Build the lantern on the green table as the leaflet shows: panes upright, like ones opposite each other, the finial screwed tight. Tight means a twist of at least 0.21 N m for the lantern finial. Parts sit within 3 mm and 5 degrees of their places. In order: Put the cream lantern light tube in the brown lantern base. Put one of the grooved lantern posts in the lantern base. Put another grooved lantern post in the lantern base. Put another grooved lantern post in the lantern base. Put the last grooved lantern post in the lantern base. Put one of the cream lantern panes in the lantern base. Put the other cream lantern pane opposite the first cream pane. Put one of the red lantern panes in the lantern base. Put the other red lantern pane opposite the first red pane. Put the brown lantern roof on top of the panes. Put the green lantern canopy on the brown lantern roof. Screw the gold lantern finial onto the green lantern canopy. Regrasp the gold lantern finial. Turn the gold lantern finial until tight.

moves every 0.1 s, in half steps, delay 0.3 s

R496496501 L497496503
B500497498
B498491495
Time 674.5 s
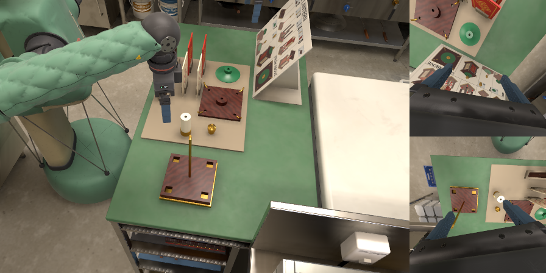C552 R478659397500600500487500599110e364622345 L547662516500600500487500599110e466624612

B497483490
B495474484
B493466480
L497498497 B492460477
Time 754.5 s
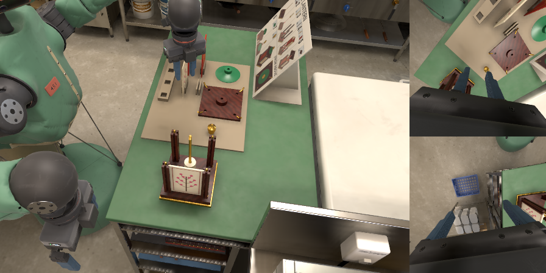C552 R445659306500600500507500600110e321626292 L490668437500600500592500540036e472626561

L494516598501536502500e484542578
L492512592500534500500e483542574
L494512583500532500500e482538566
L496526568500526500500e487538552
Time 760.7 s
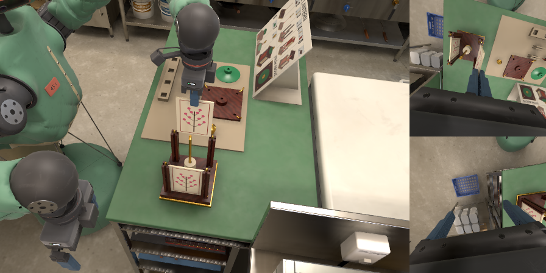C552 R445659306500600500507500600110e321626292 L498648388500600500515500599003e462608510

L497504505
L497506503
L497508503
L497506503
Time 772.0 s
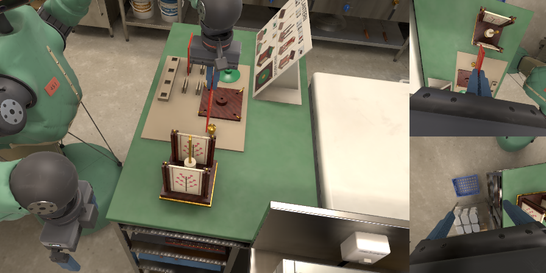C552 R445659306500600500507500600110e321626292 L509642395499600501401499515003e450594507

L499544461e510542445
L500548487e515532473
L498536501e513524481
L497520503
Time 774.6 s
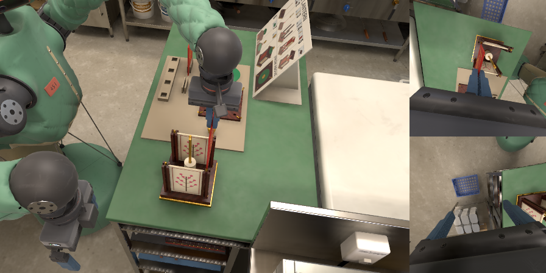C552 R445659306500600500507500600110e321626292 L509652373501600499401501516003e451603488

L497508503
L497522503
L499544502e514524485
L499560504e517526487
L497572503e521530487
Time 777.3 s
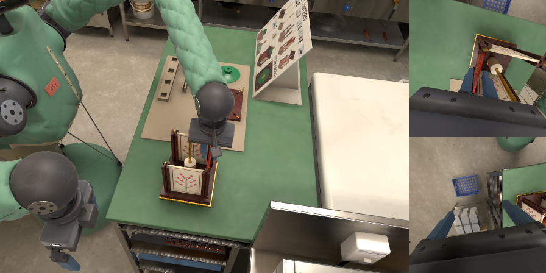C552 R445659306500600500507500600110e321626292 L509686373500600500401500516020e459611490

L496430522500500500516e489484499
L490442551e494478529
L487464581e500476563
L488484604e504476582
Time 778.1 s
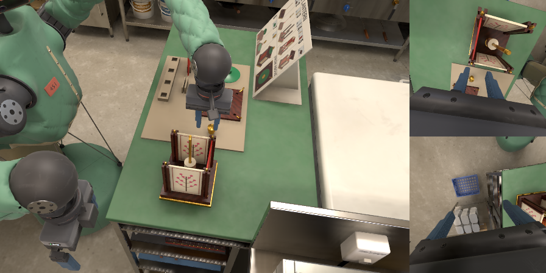C552 R445659306500600500507500600110e321626292 L507672392501600500401501516036e456601505

L484500612e495492587
L484500613e493494588
L484500613e491496586
L484500612e487500588
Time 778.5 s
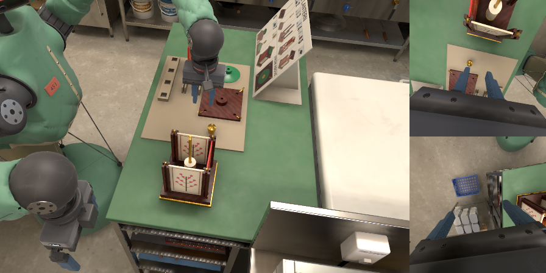C552 R445659306500600500507500600110e321626292 L504672415501600499401501515036e454596528

L484500613e485504588
L484500612e482506585
L484500613e479508588
L484502612e477512584
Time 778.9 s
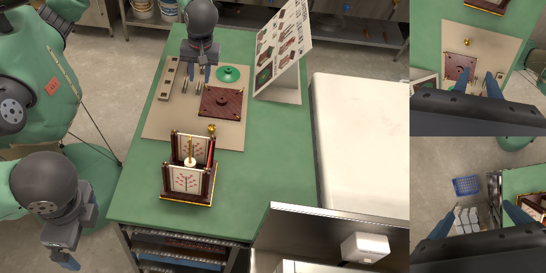C552 R445659306500600500507500600110e321626292 L501673439501600499401501515036e450593551

L484500613502498501500e474516587
L484500613e470518586
L484500613e468520587
L484500612e465522586
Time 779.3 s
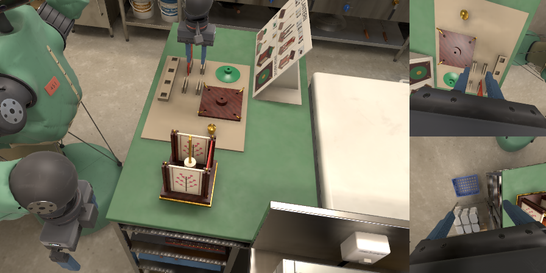C552 R445659306500600500507500600110e321626292 L498674462501600499401501515036e443594572

L485500615e464528588
L484500607e464530580
L485502601e464530574
L488518583e476532558
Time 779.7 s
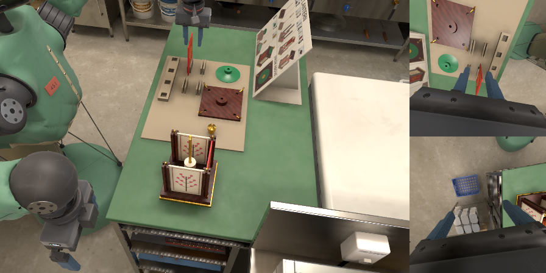C552 R445659306500600500507500600110e321627292 L495675486501600500401501514036e434598593

L491530559e498544549
L495534533e521552533
L498530515e524538516
L499522504
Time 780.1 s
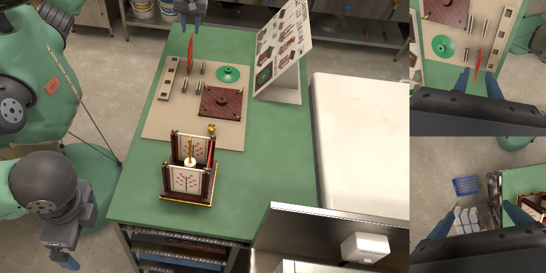C552 R445659306500600500507500600110e321627292 L492677505501600500401501514036e425605610

L498508501
L496500501
hold
hold
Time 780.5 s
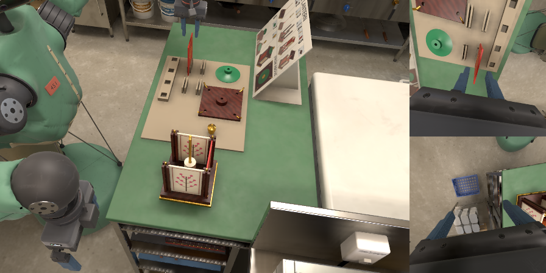C552 R445659306500600500507500600110e322627292 L492683508500600500401500514036e428612616

hold
hold
hold
L500498500
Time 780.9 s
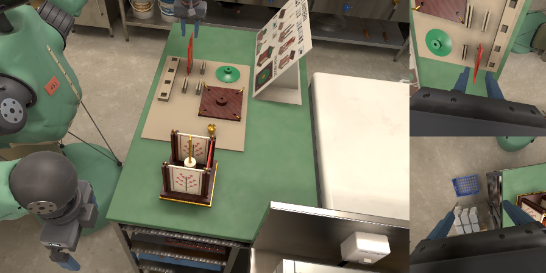C552 R445659306500600500507500600110e321627292 L492683508500600500401500514036e428612616

hold
hold
hold
L499506502
L497514503
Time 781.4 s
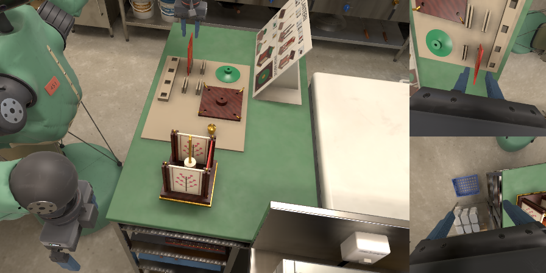C552 R445659306500600500507500600110e321627292 L492683508500600500401500514036e428612616

L497524503
L499530502498498501480
L499528502
L497518503
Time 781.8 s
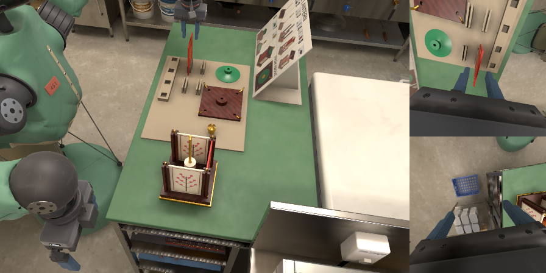C552 R445659306500600500507500600110e321627292 L492686508500600500401500514036e429613616

L496508501
hold
hold
L499496502500500500484
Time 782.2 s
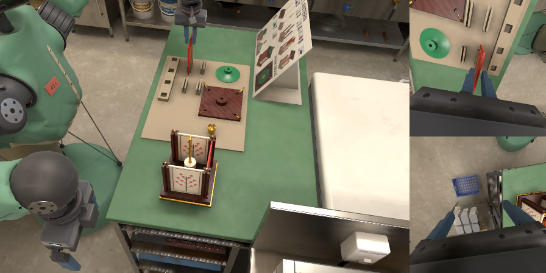C552 R445659306500600500507500600110e321627292 L492691508500600500401500513016e430615616

hold
hold
hold
L499484502e502492491
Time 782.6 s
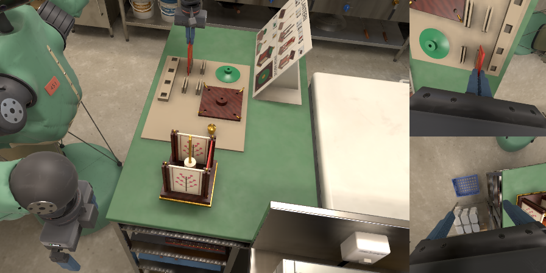C552 R445659306500600500507500600110e321627292 L492691508500600500401500513003e430615616

L499468502e497486490
L496442501e493482492
L496420499e490478488
L496410487e493470477
L496418468e504464463
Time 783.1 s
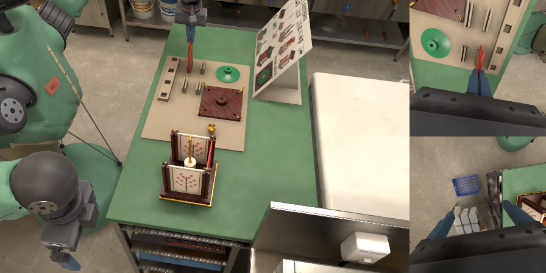C552 R445659306500600500507500600110e321627292 L492688508500600500401500513003e429614616

L495436441e519460444
L492456419e530460428
L491468402500502500500e537460416
L491470396e537460409
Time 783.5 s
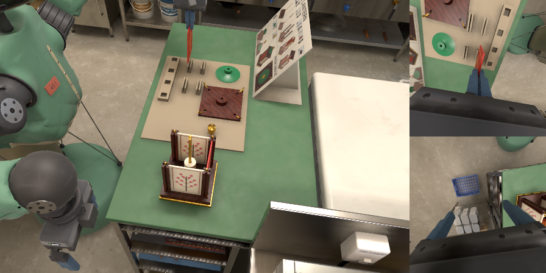C552 R445659306500600500507500600110e321627292 L492671504500600500401500513003e427608612

L489468395e536464405
L488470399e533468409
L487468395e533470402
L489468395e530472399
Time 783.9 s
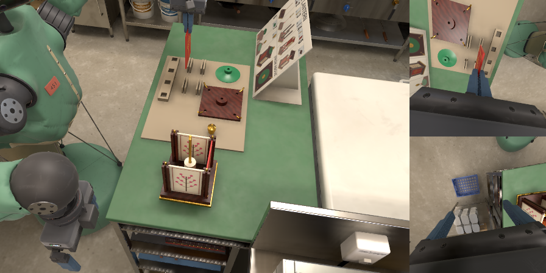C552 R445659306500600500507500600110e322627292 L491664484500600500401500514003e432598596

L489470395e527478398
L489470395e526480398
L490470397e523484397
L489468395e522486393
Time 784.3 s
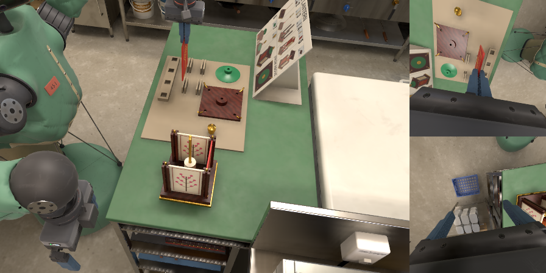C552 R445659306500600500507500600110e321626292 L489657461500600500401500514003e437591577

L490470398e520490394
L490470397e518492392
L489470395499502498500e514498389
L489468395e512502388
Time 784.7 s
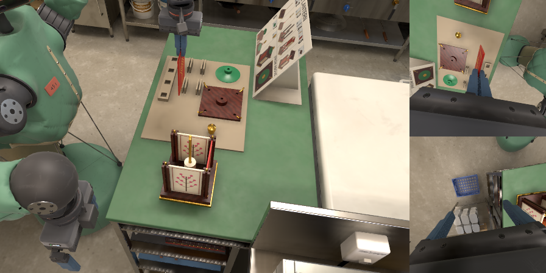C552 R445659306500600500507500600110e321626292 L487651438500600500401500514003e441587556

L489468395e509504384
L490470397e505506386
L489468395e502512382
L488470397e502516382
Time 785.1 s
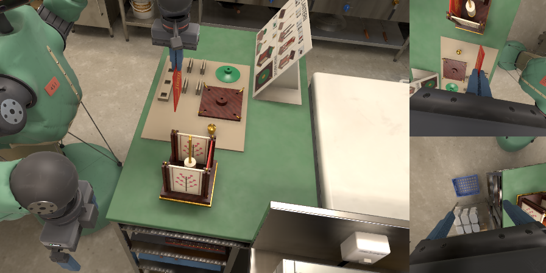C552 R445659306500600500507500600110e321626292 L485645415500600501401500515003e442585535

L488476399e500522383
L491488409e500526391
L492518433e506530417
L495544462e513528448
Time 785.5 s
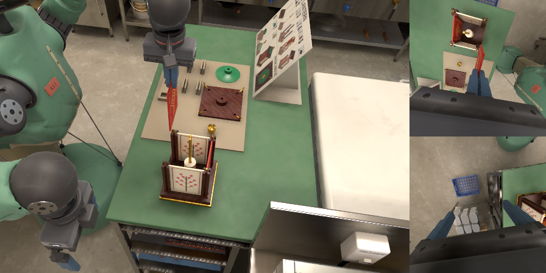C552 R445659306500600500507500600110e321626292 L483639392500600500401500515003e441585513

L498548486e518524469
L498534501e515518481
L497520503e512516484
L497508503e509514483
